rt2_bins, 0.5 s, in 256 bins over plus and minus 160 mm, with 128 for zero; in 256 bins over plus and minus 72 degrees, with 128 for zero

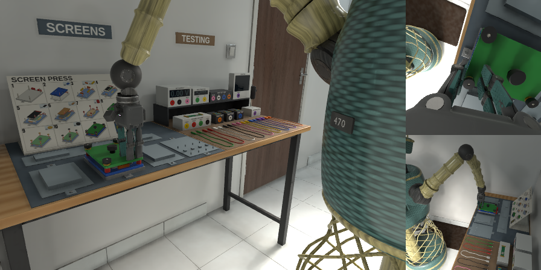R 625 -361 63, 0 0 -100, 63 -78 0, 30. Base. Camera 487 412 349, -10 -95 -29, -99 10 3

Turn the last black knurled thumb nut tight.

0 100 112 128 128 128 128 187 128 128 128
